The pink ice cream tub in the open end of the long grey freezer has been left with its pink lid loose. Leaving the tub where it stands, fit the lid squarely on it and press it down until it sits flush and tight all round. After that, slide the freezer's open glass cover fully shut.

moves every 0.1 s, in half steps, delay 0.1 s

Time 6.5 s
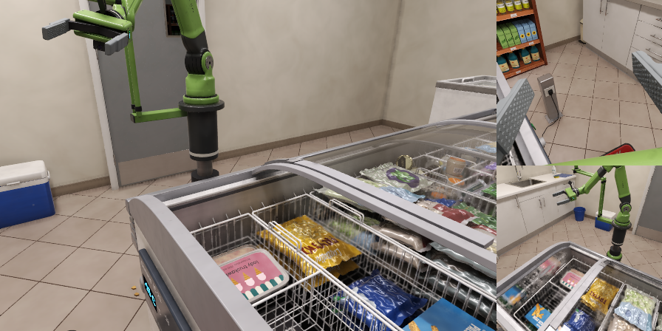C522 R419504412496520402403476499104

hold
R511510501504496497500
R528524502508492493500
R552544502514486489500
R571558505522480486500
R581568507527478484500
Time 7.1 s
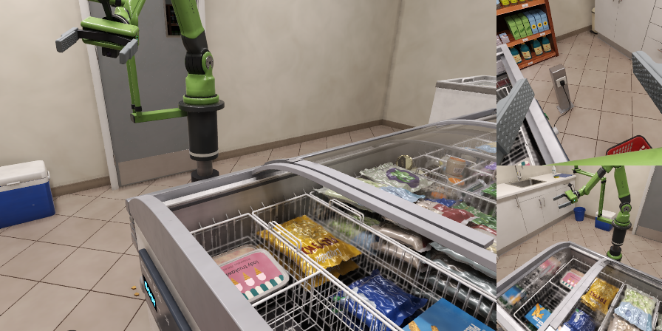C522 R427511412505528404402483490104

R584574509528476482500
R584574509529476485500
R584572509530478488500
R584572509529478490500
R585574512531478490500
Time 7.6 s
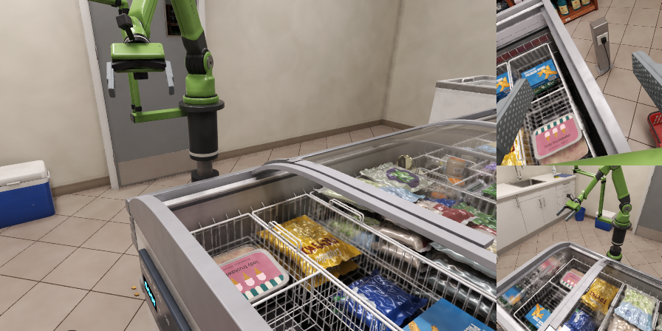C522 R447528414527547416405500470104

R584572513531478495500
R583570513529478496500
R581572512527478499500
R578570513528480502500
R578570513527482504500
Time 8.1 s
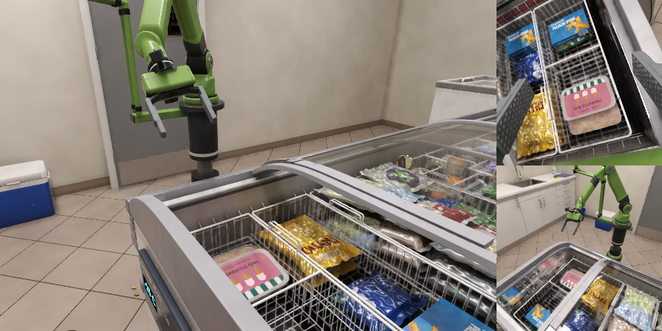C522 R471549417545567441414516452104

R574570513524482505500
R568574510523482508500
R560576509520484509500
R553580505520488509500
R545582503517490510500
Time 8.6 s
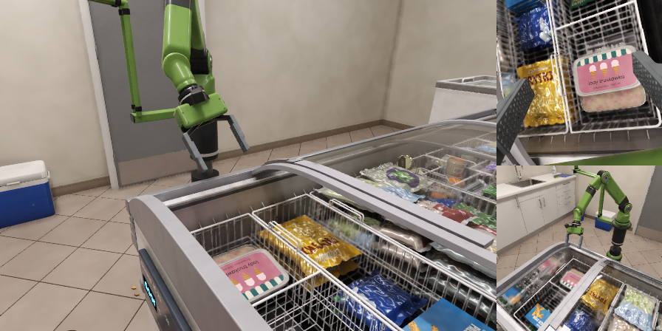C522 R490569419548580464421522443104

R538588500515492511500
R529592498515494511500
R521596497515496511500
R514598493510498511500
R511600492508498511500
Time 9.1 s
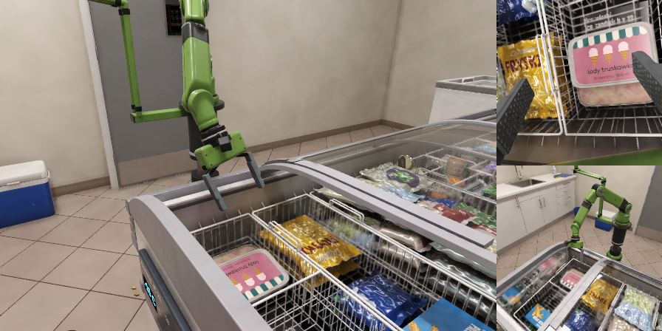C522 R498594419541589480422522441104

R507602490508500511500
R504600491506500512500
R504594491504500511500
R504578491503500508500
R502556492500500504500
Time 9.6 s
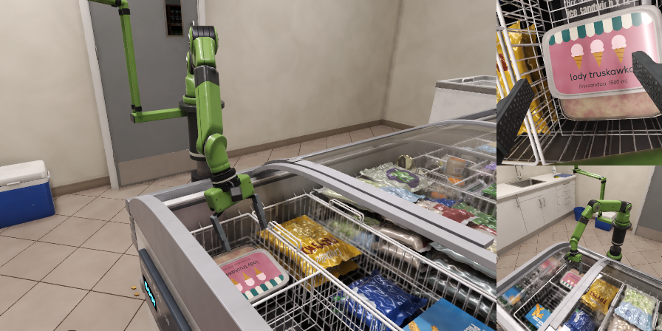C522 R500618417533593485421519442104

R500532496
R501512498499500502500
hold
hold
R499502502500500500460
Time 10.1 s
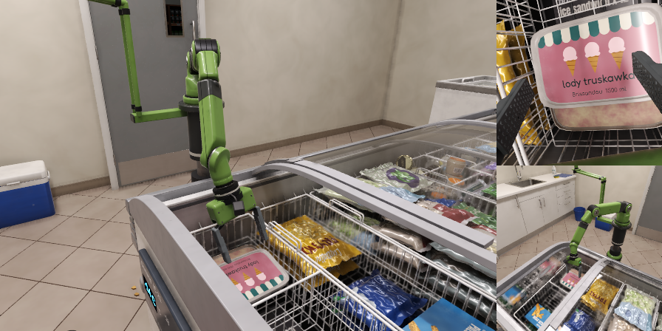C522 R500626416530594485420517442104

R497518512505502503460
R494536522513502506460
R493552530515500510460
R492558531516500512460
R492554525512502508460
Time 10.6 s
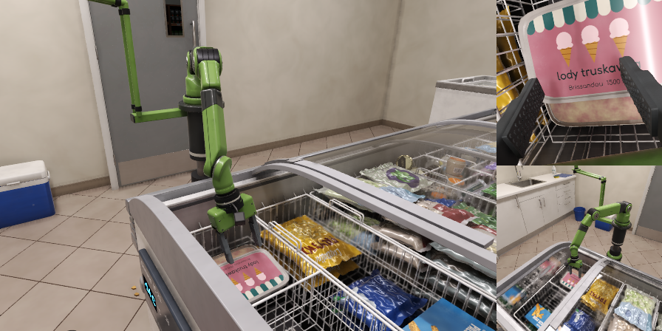C522 R499634420525597494419517444071

R496546514506502505460
R498540508501500503460
R499532506500500500465
R499518502500500500500
hold
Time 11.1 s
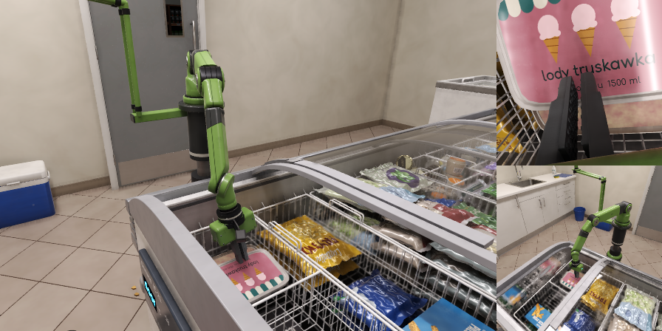C522 R498644424522598498418517445007

hold
hold
R500502500
R500506500
R500510500
R500510500
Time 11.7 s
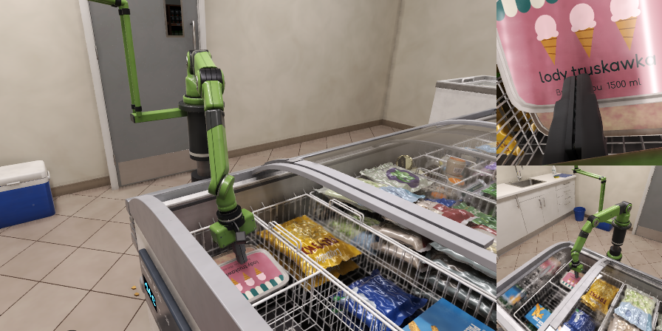C522 R498646424522598498418517445000

R500510500
R500510500
R500510500
R500510500
R500500500
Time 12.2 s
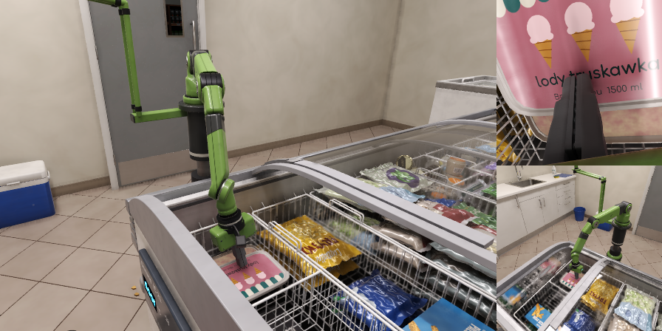C522 R498648424522598498418517445000

hold
hold
hold
hold
hold
hold
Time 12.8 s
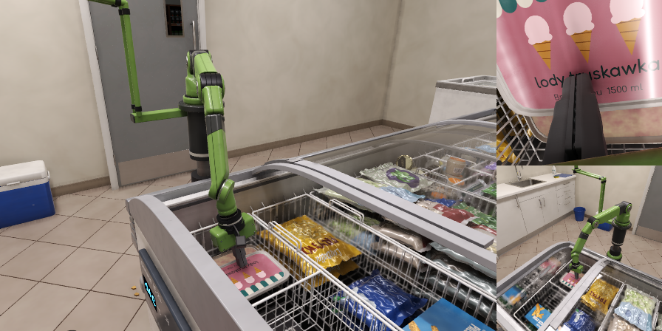C522 R498648424522598498418517445000

R499502502
R498506504
R493506510
R487504518
R482504525
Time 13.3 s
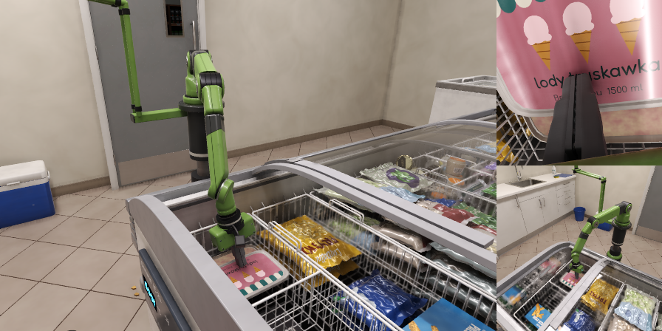C522 R497649425522598498418517445000

R479504526
R478504527
R478504527
R481504526
R485504522
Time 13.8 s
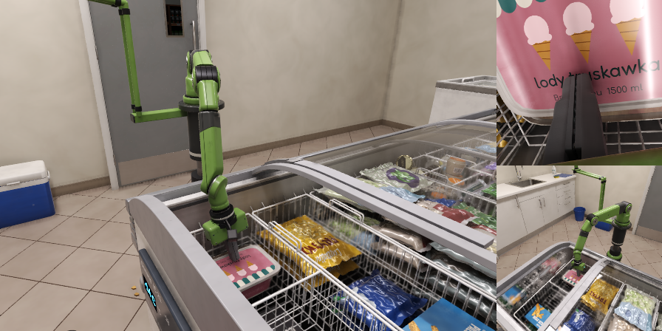C522 R492649431522598497418517445000

R487504518
R490504515
R492504512
R493504510
R494504508
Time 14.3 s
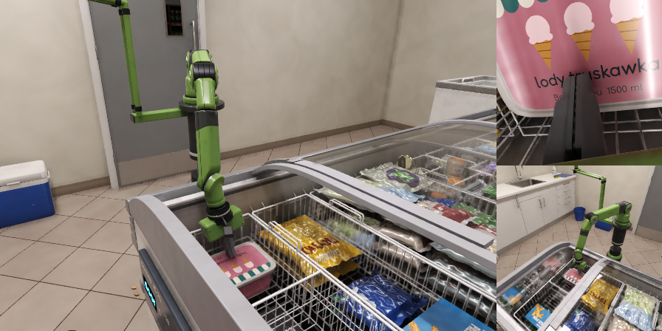C522 R490649434522598498418517445000

R494504508
hold
R499500502
hold
hold
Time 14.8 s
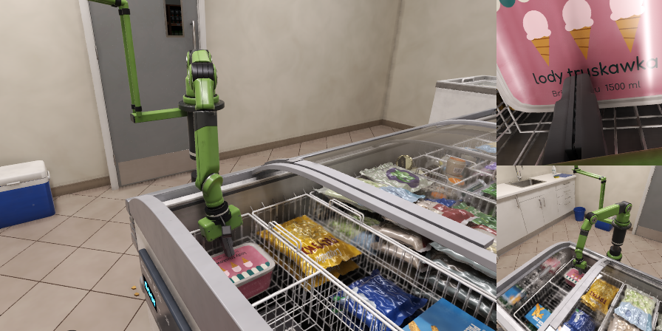C522 R489649436522598498418517445000

R509488486
R520480472
R529484458
R530496455
R522512468
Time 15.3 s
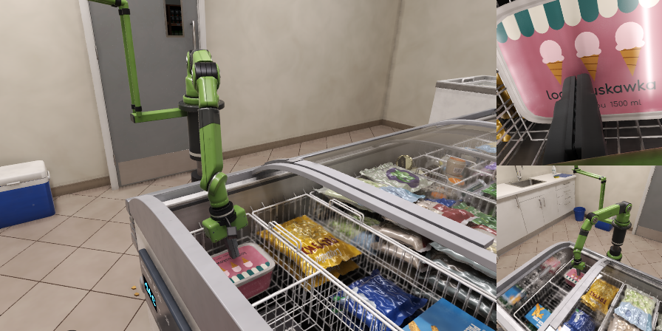C522 R493646429522598498418517445000

R511522485
R504524497
R500520500
R499520502
R499524502
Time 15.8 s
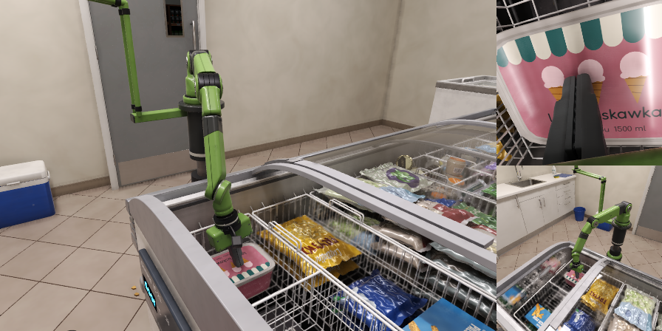C522 R496650426522598498418517445000

R499524502
hold
hold
R498502504497498501500
R499478506494498504500
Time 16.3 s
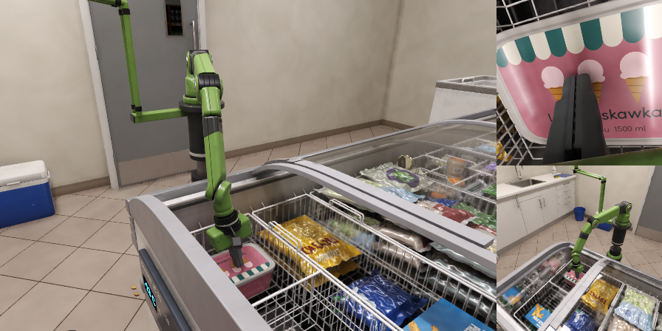C522 R496650426521598498418517445000

R500442509493498506500
R500414509492498507500
R503398512489498508500
R504396520487496509500
R508398526485494508500
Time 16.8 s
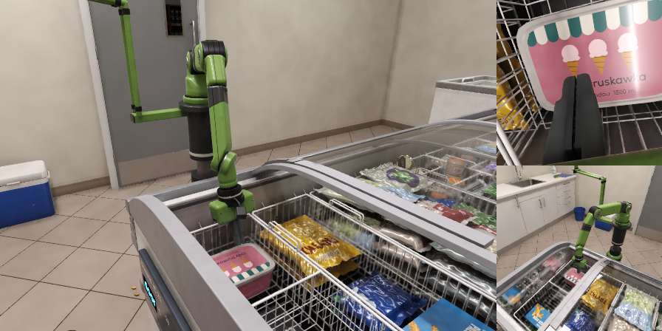C522 R496631429516598490418507443000

R511400534483492508500
R513404542481490507500
R515406547481488508500
R518408551481486507500
R521408554480484504500
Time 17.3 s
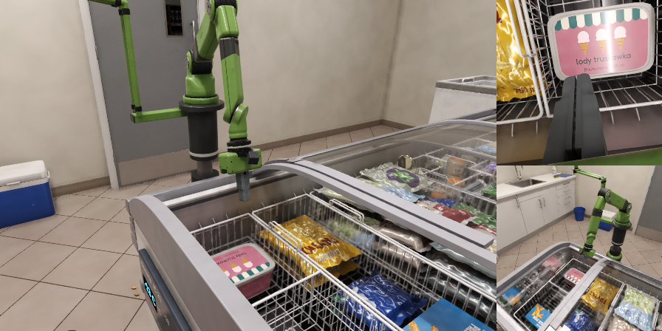C522 R500605439510596475424491436000

R524414556477484502500
R530420554476482500500
R539434554478478500500
R548452554480476500500
R558470554483474499500
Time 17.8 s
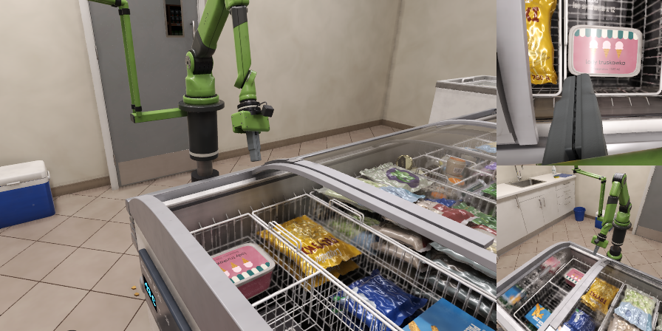C522 R508584453514589457436475427000

R567484556485470499500
R573498557487468500500
R577508556487468498500
R566514547490474498500
R550518535492480498500
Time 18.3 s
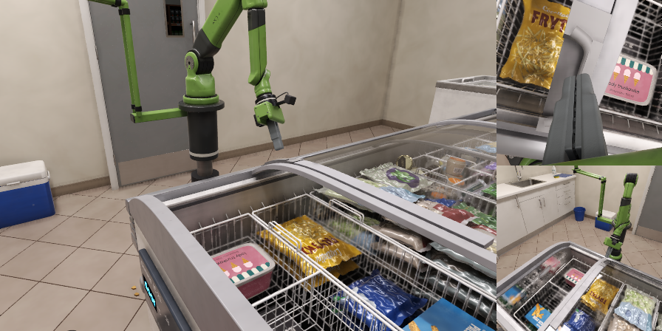C522 R526582467527583451457465417000

R527528517494488499500
R506536505498494499500
R493536497
R485530490
R480518486
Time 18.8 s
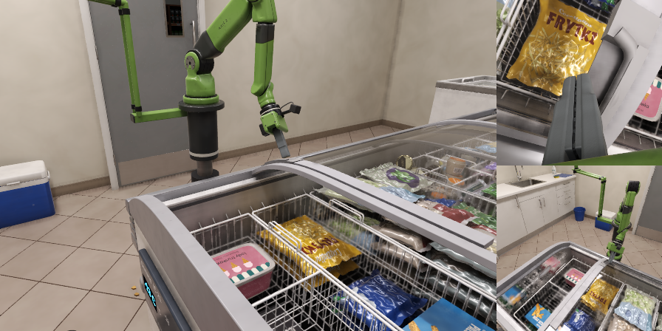C522 R530590470531581451464462415000

R476506484
R469502481500498500500
R463500476499498502500
R443502462498498504500
R427502452497496505500
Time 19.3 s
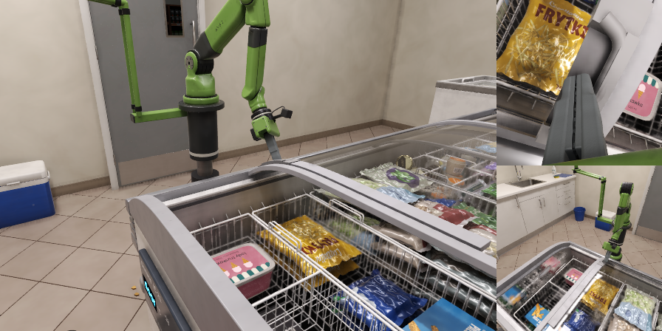C522 R523591465532581451466462414000

R412500443497496505500
R407500438497496505500
R406500438496496503500
R406498438495496502500
R406498436494498499500
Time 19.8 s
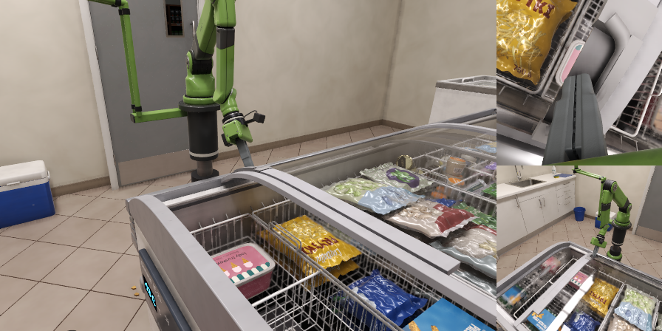C522 R501591452533581451472459413000

R406498436494500499500
R406498436494498499500
R405498435493498501500
R403498434492496503500
R406498438491494505500
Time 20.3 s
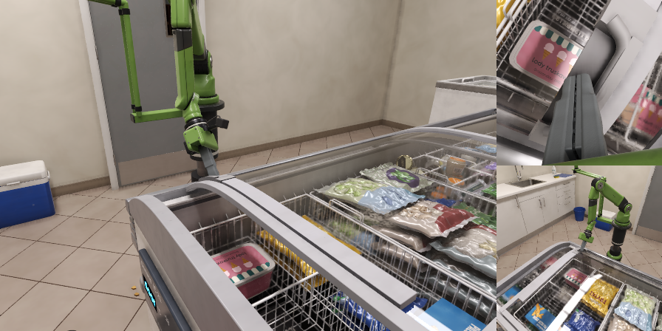C522 R478591437536578449475455414000

R409496439490494506500
R416496445491492509500
R431496454493494510500
R450496465494496508500
R468496478496498505500
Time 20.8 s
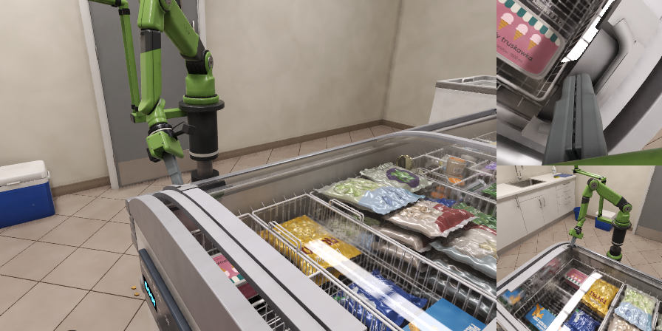C522 R459591424536577447484449416000

R478496485496500503500
R484496488
R485496489
R486496491499502502500
hold
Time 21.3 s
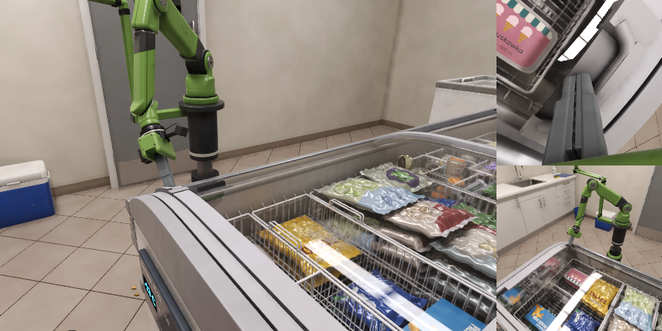C522 R455591422536577446486448416000

hold
R492496494
R490496493
R487496490
R485496489
R500500500500500500500
R498498499499502502500
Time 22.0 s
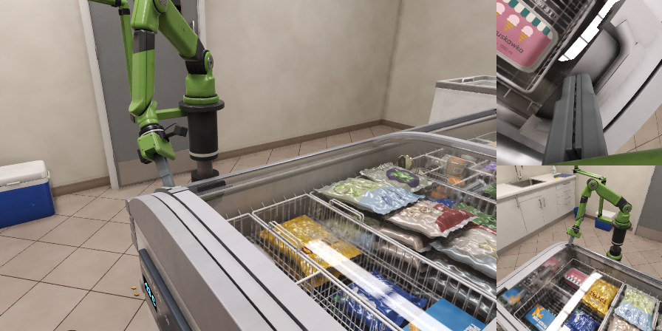C522 R455591422536577447487448416000

hold
hold
hold
hold
R511478505498502499500
R520456514498502499536
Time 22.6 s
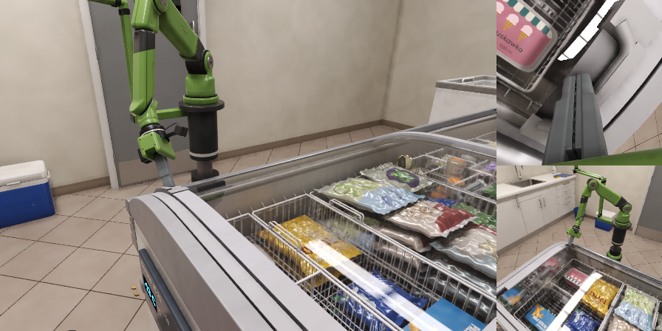C522 R455591422535577447487448416000

R517430515
R506410512498500499540
R500400509496500498540
R497404507496500498540
R497426505496500498540
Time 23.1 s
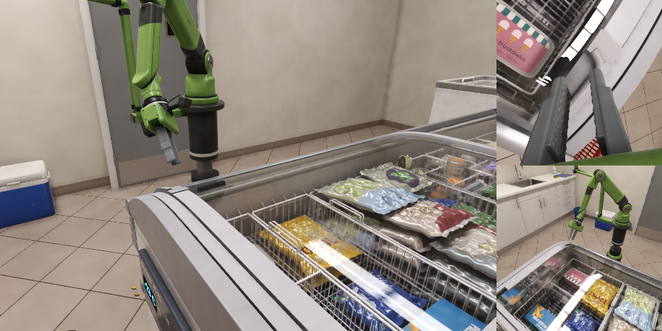C522 R458572425535575445485446417028

R498458504496500498540
R500484500498500499540
R501496498500500500533
hold
hold
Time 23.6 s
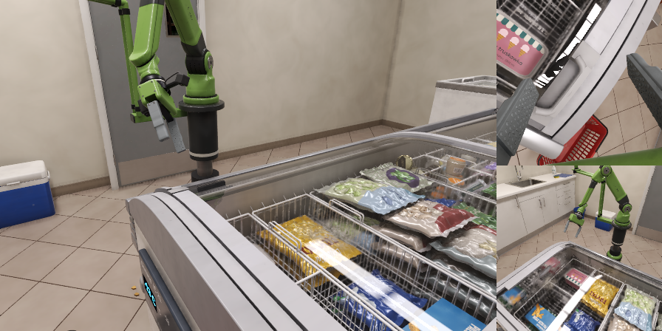C522 R457561426536574443485444418100

hold
hold
hold
hold
hold
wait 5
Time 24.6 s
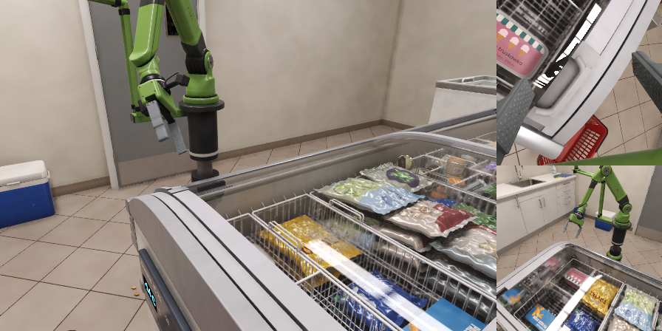C522 R457561426536574443485444418104

hold
hold
hold
hold
hold
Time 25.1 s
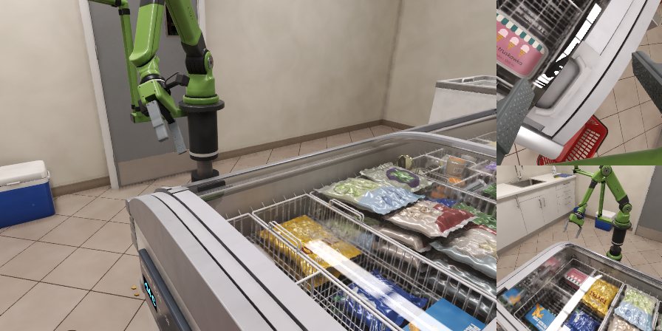C522 R457561426536574443485444418104

done
